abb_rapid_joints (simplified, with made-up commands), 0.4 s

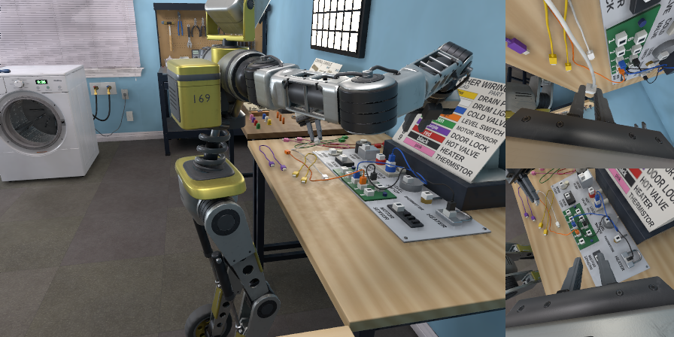R joints 99 86 -89 108 118 -73 -44, 415 -321 274, 26 52 -81, 90 -44 0, 28. L joints 77 50 -95 106 120 -51 80, 379 65 135, -18 -70 -69, 71 -58 40, 17. Torso joints 455. Base. Camera -287 -957 515, 35 85 -39, 92 -38 0
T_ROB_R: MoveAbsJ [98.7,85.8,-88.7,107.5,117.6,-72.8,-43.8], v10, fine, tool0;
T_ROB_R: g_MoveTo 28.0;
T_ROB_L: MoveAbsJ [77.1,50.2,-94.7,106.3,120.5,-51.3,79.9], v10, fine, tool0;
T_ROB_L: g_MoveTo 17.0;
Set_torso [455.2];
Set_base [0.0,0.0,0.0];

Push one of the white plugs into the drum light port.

T_ROB_L: MoveAbsJ [75.6,50.2,-85.7,96.8,121.8,-63.1,37.2], v200, fine, tool0;
T_ROB_L: g_MoveTo 0.0;
